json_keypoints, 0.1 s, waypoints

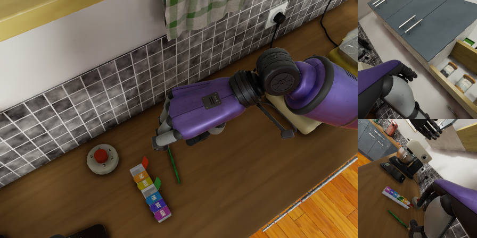R 799 -315 108, 30 18 -94, 50 81 31, 33, tips 27 40 204, 27 124 205, 11 76 130, -18 70 115, -38 68 105. L 795 94 484, 64 -77 6, -74 -64 -20, 168, tips 26 19 216, 37 -182 218, 7 -183 219, -22 -184 213, -49 -181 180. Camera 571 -28 857, 31 -41 -86, -80 -60 -1
{"right": {"points": [763.0, -336.2, 220.8, 786.1, -336.7, 100.0, 812.7, -293.6, 116.7], "thumb": [27.4, 40.5, 203.6], "index": [27.0, 123.7, 205.1], "middle": [11.0, 76.3, 130.2], "ring": [-17.6, 69.8, 115.5], "little": [-37.6, 68.2, 104.5]}, "left": {"points": [718.6, 185.8, 476.7, 725.5, 33.9, 466.0, 865.4, 154.0, 502.7], "thumb": [26.4, 18.5, 216.2], "index": [36.9, -182.4, 218.3], "middle": [7.0, -183.0, 219.2], "ring": [-21.9, -184.0, 212.8], "little": [-49.1, -180.8, 180.0]}}

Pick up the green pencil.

{"right": {"points": [763.2, -307.9, 188.7, 794.2, -327.0, 71.2, 817.0, -279.0, 81.9], "thumb": [26.6, 39.5, 204.4], "index": [26.9, 122.6, 205.5], "middle": [11.3, 76.5, 130.2], "ring": [-17.7, 70.0, 115.5], "little": [-37.1, 68.2, 104.3]}, "left": {"points": [719.6, 187.1, 476.3, 725.6, 35.1, 465.3, 866.3, 154.4, 501.9], "thumb": [26.3, 18.5, 216.2], "index": [36.9, -182.3, 218.3], "middle": [7.0, -182.9, 219.3], "ring": [-21.9, -183.9, 212.8]}}
